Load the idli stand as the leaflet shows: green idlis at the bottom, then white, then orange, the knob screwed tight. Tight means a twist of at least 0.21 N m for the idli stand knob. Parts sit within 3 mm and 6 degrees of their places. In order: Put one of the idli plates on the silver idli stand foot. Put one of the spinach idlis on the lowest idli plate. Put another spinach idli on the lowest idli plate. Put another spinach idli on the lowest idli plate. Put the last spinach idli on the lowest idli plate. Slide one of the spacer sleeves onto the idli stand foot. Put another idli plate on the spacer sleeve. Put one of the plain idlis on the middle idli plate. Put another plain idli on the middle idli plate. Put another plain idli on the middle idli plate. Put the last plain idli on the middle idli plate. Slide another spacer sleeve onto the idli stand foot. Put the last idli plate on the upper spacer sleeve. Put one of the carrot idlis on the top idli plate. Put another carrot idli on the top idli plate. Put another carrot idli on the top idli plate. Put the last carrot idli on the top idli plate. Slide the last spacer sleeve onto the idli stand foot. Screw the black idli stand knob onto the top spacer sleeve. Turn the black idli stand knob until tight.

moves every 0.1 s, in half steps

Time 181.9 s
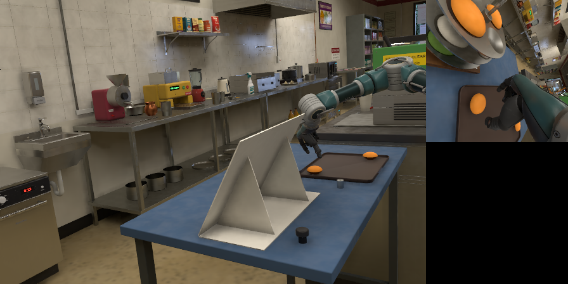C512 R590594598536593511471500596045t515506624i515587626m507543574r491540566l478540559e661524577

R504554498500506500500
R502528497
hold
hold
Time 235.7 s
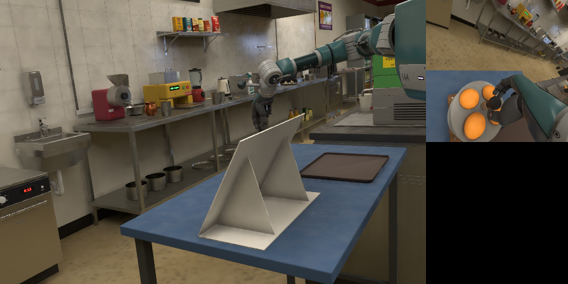C512 R544563607503600499467502595034t515522625i524571625m507571625r490540566l478539559e631497589

R501500498499402502500e583528491
R502500497499402502500
R501498498500412503500
R500496500500428503500e530508493
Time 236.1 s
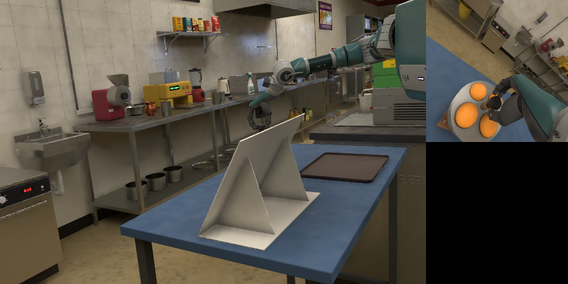C512 R544563607502600502415501552034t515522625i524571625m507571625r490540566l478539559e646502587

R500498500499456502500
hold
hold
R502498497
hold
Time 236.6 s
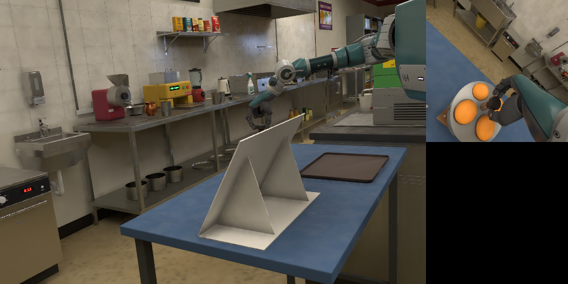C512 R544563607502600501409501541034t515522625i524571625m507571625r490540566l478539559e647502587

hold
Rt500506500i500496500m500495500
Ri500490500
Rt500501500i500496500m500495500
Ri500495500m500495500
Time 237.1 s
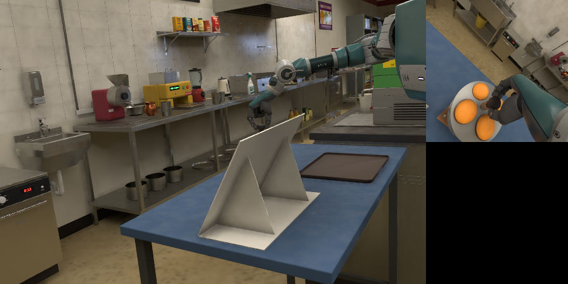C512 R544563607502600501409501541028t515524625i524566626m507566626r490540566l478539559e647502587

Rt500507498i500499499m499499499
Rt500512497i499497499m499498498r500500497l501501498
hold
Rm500497499r500500497l501500497
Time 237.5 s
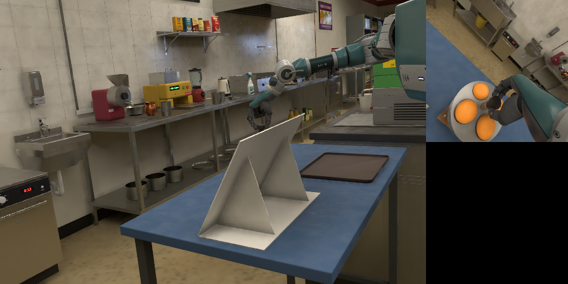C512 R544563607502600501409501541026t515525624i523566625m506566625r490540564l479540558e647502587

R501498498500502500500t501511498i500496499m500496499r500500497l500500498
R501498498500508500500t501512498i500495499r500500497l500500498
R501500498500524500500t501513498r500500497l500500498
R501500498500548500500t501513497r500500497l501501498
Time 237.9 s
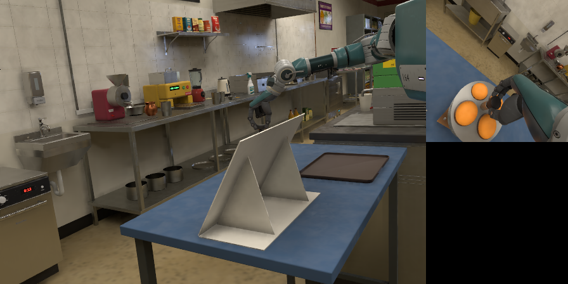C512 R544563607502600500415501553025t515526625i524566625m506566625r490540560l479540555e647502587

R501500498500572500500m500495499l501501498
R501502498500588500500i499494498r500501497l500501498
R501502498501598498500
R501500498501600498500
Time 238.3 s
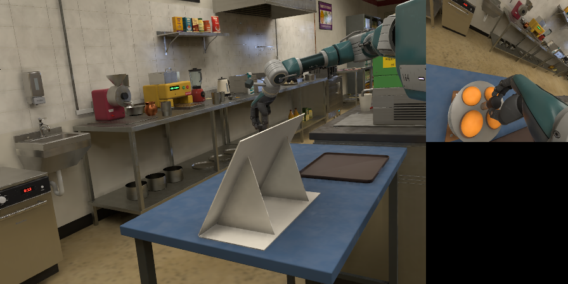C512 R544563607501600499466501594025t515526624i524565625m506566625r490541557l478541552e637499589

R503500500501600498500t502512497m500495498r500501499l500501498
R504500498498600499500e406476498
R504500498498602499500
R504500498501602498500i499495499r499502499
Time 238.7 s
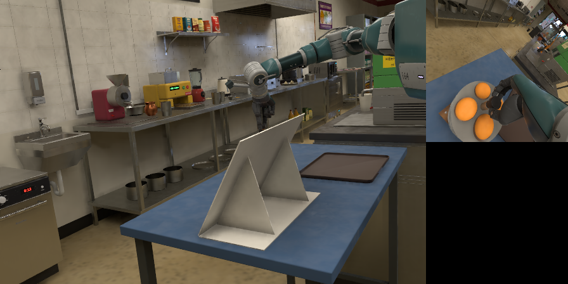C512 R544563607500600498539502592025t514526624i524565625m506565625r490541557l478542551e618494589

R504500495500600497500
R504500495498600499500
R504500495498600499500
R504500495500600500500
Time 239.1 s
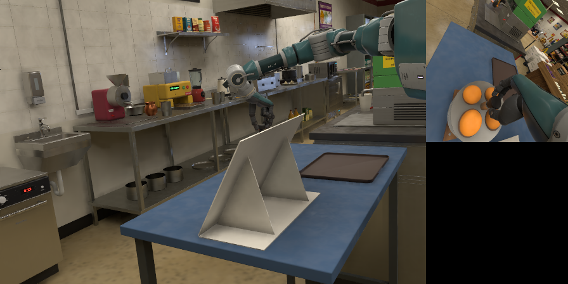C512 R544563607499600498587502549025t515526624i524565625m506566625r490543556l478542550e602494585

R504500495500600500500
R504500495500600500500
R504500495500600500500
R502500494499598502500
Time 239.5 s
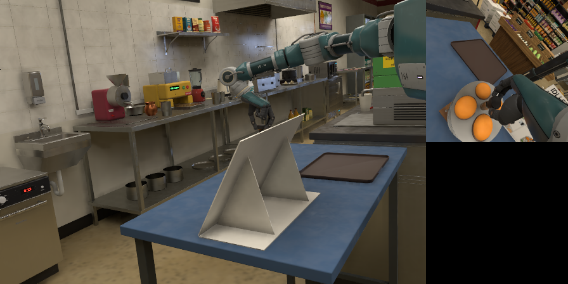C512 R544564607498600499597501475025t515526624i524565625m506566625r489543556l478542550e594497582

R501500496499598502500e479498491
R501500496499600502500
R501498496502600501500
R501500496502598501500
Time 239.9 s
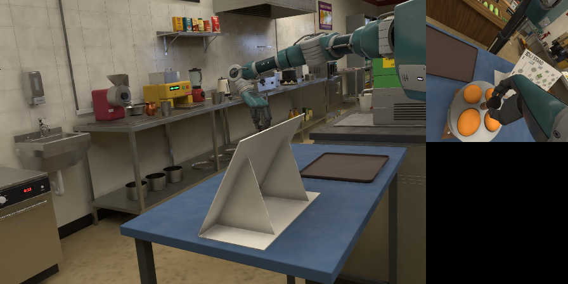C512 R544564607498600501546502411025t515526624i524566625m507566625r489543556l478542550e595497583

R502500497499598502500
R502498497499600502500
R501498496502600501500
R501500496502600501500
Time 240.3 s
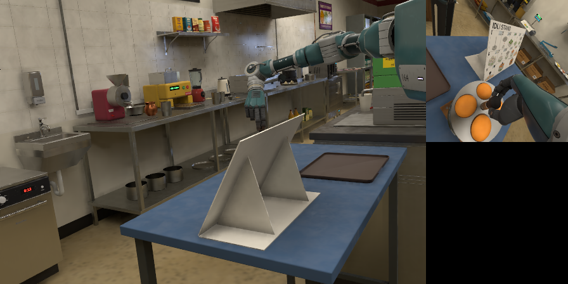C512 R544564607499600502474502404025t515526624i524566625m507566625r489543556l478542550e612497588

R500498497499600502500
R501498498499600502500
R501500498502598501500
R501500498502594501500
